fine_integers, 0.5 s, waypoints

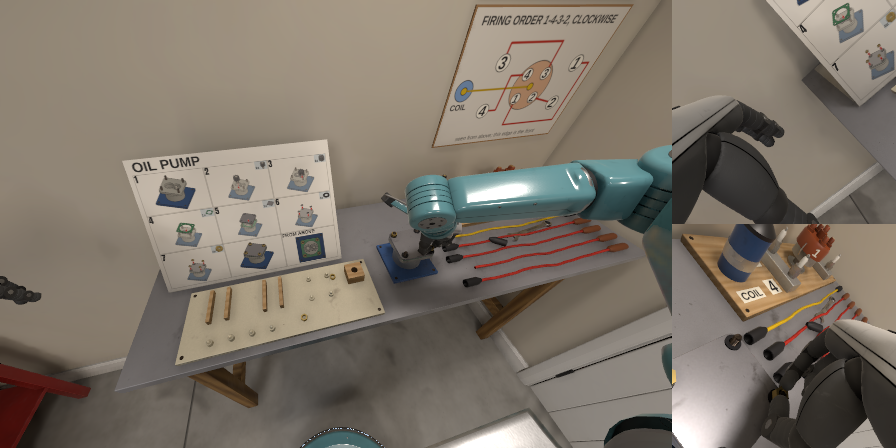R 441 -322 62, 1 1 -100, 25 -97 -1, 2, tips 17 34 106, 18 58 108, 7 44 63. L 398 410 151, 0 0 -100, -100 0 0, 96, tips 15 12 123, 21 -106 124, 4 -106 125. Base. Head -14 44. Camera 169 -20 480, 69 -18 -70, -25 -97 0
44073,-32209,6210,-31056,-3997,-173,193,1728,3410,10606,1834,5778,10788,671,4427,6314,39823,40966,15053,-22222,22197,5,9600,1521,1198,12310,2118,-10567,12423,409,-10621,12529,0,0,0,-2486,7754

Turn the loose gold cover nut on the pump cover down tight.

44045,-32139,6255,-31439,-1017,13,635,1784,3058,10698,1825,6109,10827,670,4370,6309,39817,40965,15061,-22224,22204,-6,9600,1521,1198,12310,2118,-10567,12423,409,-10621,12529,10,0,1,-2483,7757
